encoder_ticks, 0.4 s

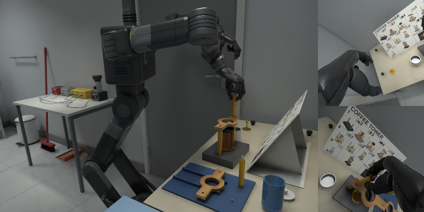R joints 99 13 -110 104 58 -84 114, 465 -10 257, 1 0 -100, 95 -31 1, 12, tips 15 33 125, 24 61 126, 7 59 126, -9 40 66, -21 39 60. L joints -30 118 36 115 96 -49 29, 450 289 417, 0 0 -100, -95 30 0, 70, tips 15 -4 124, 24 -89 126, 6 -90 126, -10 -40 66, -22 -39 59. Torso joints 376. Base. Camera 370 -1037 503, -23 94 -27, 97 23 -5
3171,2198,801,3231,2710,1087,3351,12,15,33,125,24,61,126,7,59,126,-9,40,66,-21,39,60,1709,3389,2463,3353,3143,1489,2374,70,15,-4,124,24,-89,126,6,-90,126,-10,-40,66,-22,-39,59,376,0,0,2048

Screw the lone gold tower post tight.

3152,2154,821,3177,2755,999,3452,0,17,52,118,22,50,122,6,52,122,-9,40,63,-20,39,57,1709,3388,2463,3353,3143,1489,2373,71,15,-4,124,24,-89,126,6,-90,126,-10,-40,65,-21,-39,59,376,0,0,2048
